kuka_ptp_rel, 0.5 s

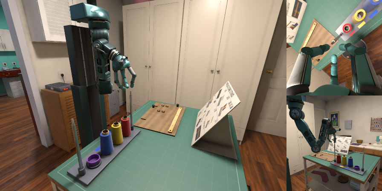R joints 41 20 145 50 -114 166, 401 -129 270, 28 8 -96, -92 -26 -29, 30, tips 0 -23 152, 21 12 153, -20 12 153. Torso joints 761. Base. Camera 838 -670 452, -50 80 -32, 85 53 0

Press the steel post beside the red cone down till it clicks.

PTP_REL {A1 -4.21, A2 1.74, A3 -1.34, A4 -8.76, A5 0.40, A6 2.04}
GRIP(30.2)
